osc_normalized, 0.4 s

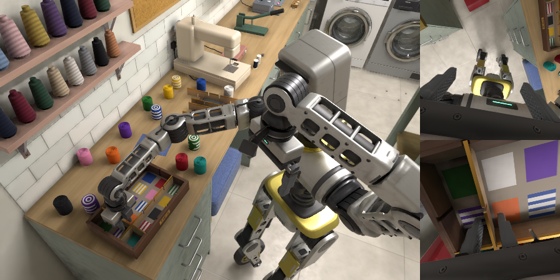R 586 -221 42, -1 0 -100, -85 -53 0, 26. L 267 83 483, 0 0 -100, 0 -100 0, 110. Base. Camera 582 379 993, -34 -61 -71, -88 48 1

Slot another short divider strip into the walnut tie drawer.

[-0.008, 0.008, 0.209, 0.029, 0.009, -0.028, 0.53, 0.000, 0.000, 0.000, 0.000, 0.000, 0.000, -1.00, 0.000, 0.000, 0.000]
